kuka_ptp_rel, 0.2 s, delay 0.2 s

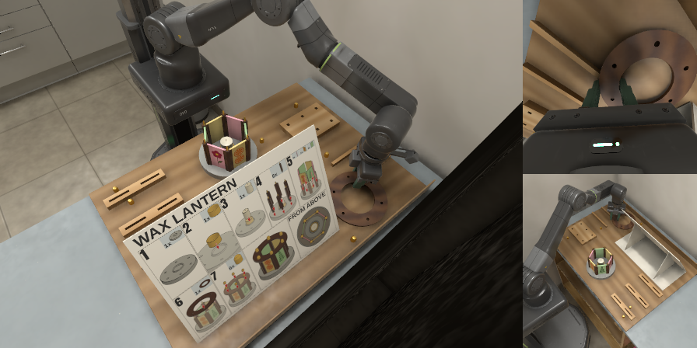R joints -18 68 41 4 76 -28, 729 173 31, -9 5 -99, 70 -70 -10, 35. Torso joints 462. Base. Camera 944 -339 760, -44 35 -83, 61 79 1

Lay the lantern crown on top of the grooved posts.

PTP_REL {A1 -0.38, A2 -4.55, A3 3.34, A4 -0.15, A5 1.15, A6 0.96}
GRIP(25.2)
